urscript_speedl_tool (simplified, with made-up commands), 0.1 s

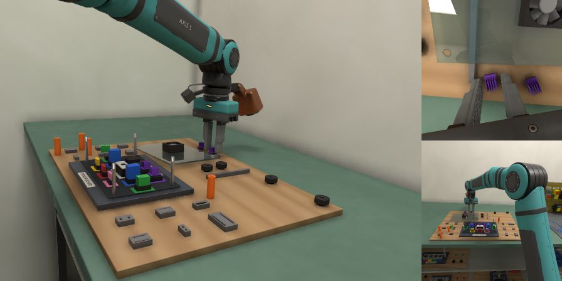R 18 221 860, 0 100 0, -77 0 64, 25. Camera 256, 1 23 97, 100 -5 0

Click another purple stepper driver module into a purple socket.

speedl(in_tool([0.007, 0.002, -0.004, 0.00, 0.01, 0.09]), a=5)
rq_move(254)
